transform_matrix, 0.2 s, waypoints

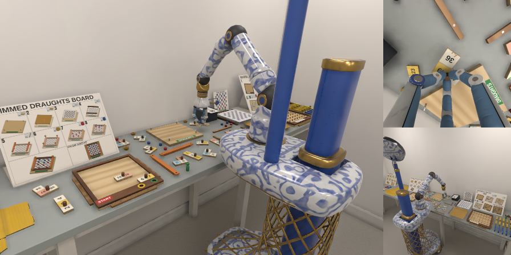R 541 -85 61, 0 0 -100, -38 92 0, 6, tips 0 -11 146, 10 6 146, -9 5 146. Base. Camera -431 859 542, 69 -62 -36, -66 -75 3
matrix: -0.925 -0.380 0.004 0.541 -0.380 0.925 -0.002 -0.085 -0.003 -0.003 -1.000 0.061; gripper: 0.006; thumb: 0.000 -0.011 0.146; index: 0.010 0.006 0.146; middle: -0.009 0.005 0.146
base: 0.000 0.000 0.000

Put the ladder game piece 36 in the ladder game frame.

matrix: -0.933 -0.359 0.000 0.535 -0.359 0.933 -0.001 -0.032 0.001 -0.001 -1.000 0.078; gripper: 0.000; thumb: 0.000 0.000 0.139; index: -0.004 -0.002 0.137; middle: 0.004 -0.003 0.136
